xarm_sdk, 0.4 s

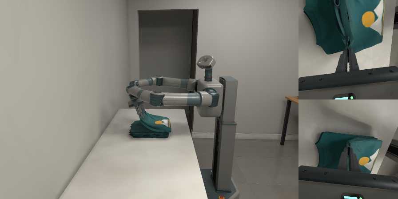R 626 -95 179, -31 2 -95, -95 -1 31, 6. L 626 107 179, -31 -1 -95, -95 0 31, 6. Base. Camera 448 1839 819, 6 -96 -27, -100 -6 -1
right.set_servo_cartesian([626.5, -95.1, 178.5, 162.1, 1.1, -89.8])
right.set_gripper_position(42)
left.set_servo_cartesian([625.9, 106.8, 179.5, 162.2, -0.8, -89.9])
left.set_gripper_position(43)
base.move(0.0, 0.0, 0.0)

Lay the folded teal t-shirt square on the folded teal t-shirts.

right.set_servo_cartesian([649.4, -95.5, 148.2, 160.5, 1.0, -89.9])
right.set_gripper_position(40)
left.set_servo_cartesian([649.2, 106.7, 148.9, 160.7, -0.8, -89.9])
left.set_gripper_position(37)
base.move(0.0, 0.1, 0.0)
